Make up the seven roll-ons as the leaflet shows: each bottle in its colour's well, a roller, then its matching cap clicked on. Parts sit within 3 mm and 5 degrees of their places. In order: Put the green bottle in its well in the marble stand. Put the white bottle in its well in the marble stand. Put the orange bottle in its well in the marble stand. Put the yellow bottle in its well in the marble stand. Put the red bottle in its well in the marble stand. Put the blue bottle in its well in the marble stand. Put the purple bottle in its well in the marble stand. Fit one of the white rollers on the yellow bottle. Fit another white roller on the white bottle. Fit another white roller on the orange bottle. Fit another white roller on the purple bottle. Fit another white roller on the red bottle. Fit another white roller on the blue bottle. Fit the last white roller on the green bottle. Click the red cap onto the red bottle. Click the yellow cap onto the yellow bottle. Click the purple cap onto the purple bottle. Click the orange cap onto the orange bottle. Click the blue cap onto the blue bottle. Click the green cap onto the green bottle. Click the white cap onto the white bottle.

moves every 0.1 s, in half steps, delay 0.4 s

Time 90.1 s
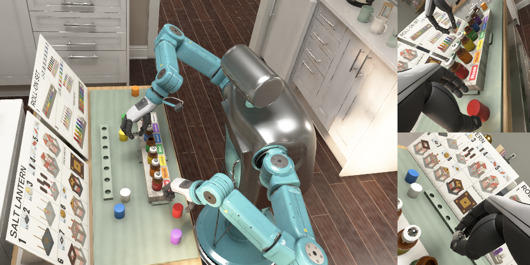C543 R476714472493600496414492449016t516530624i521561625m503561626e494671559 L514729416495600505579507440050t516486624i522421625m504421626e592703360

Rt499510497i500495498
hold
hold
R500504500500500504500t500513496i500494498m501494497
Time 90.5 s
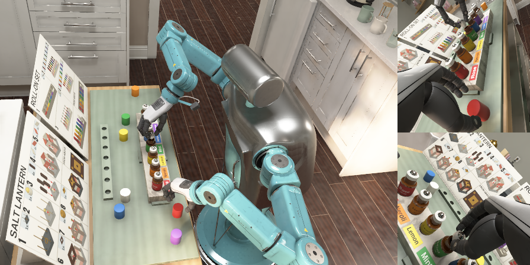C543 R487715475494600496416493446016t516530624i521561625m504561626e495669563 L514729416495600505579507440050t516486624i522421625m504421626e592703360

R500508500499500507500t500514496m501493497
R500514500498500505500i500493498
R498518501
R498522501
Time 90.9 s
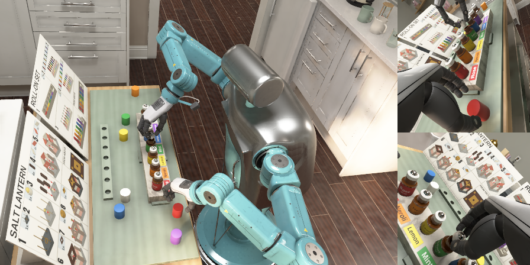C543 R487715475494600496416493446017t515529624i521561625m504561626e495669562 L514729416495600505579507440050t516486624i522421625m504421626e592703360

R500522500
R500520500
R500522500t500516495i499492497
R500522500502500499500t500518495i499491497m500492497
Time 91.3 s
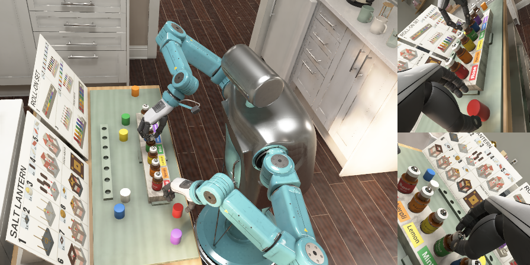C543 R487718475491600495417490446016t516530624i522561625m504561626e495670562 L514729416495600505579507440050t516486624i522421625m504421626e592703360

R500516500t501520494i499490497m500491497
R498502501t502520494
R498488501i499489496
R498488501t502519494
